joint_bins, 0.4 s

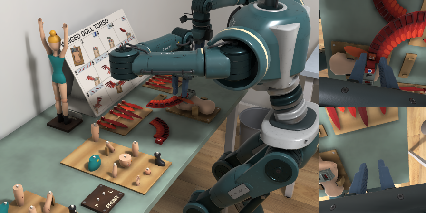R joints 81 55 -80 132 87 -95 76, 334 -187 139, 0 0 -100, 0 -100 0, 22. L joints 86 27 -95 127 -97 86 5, 299 52 100, 0 -1 -100, 100 -10 0, 26. Torso joints 313. Base. Camera -338 1396 909, 41 -76 -50, -88 -47 1

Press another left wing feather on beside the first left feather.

128 128 128 128 128 128 128 50 132 136 134 110 137 130 104 60 128 128 128 128
